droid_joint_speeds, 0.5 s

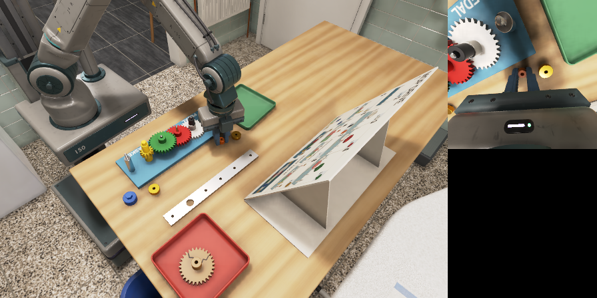R joints -52 35 -40 99 27 56 28, 535 207 14, 0 1 -100, 45 89 1, 16. Torso joints 420. Base. Camera 885 -177 617, -41 47 -78, 74 68 1

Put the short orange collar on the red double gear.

[-0.13, -0.36, -0.14, 0.25, -0.22, 0.05, 0.04, 1.00, 0.000, 0.000, 0.000, 0.000]
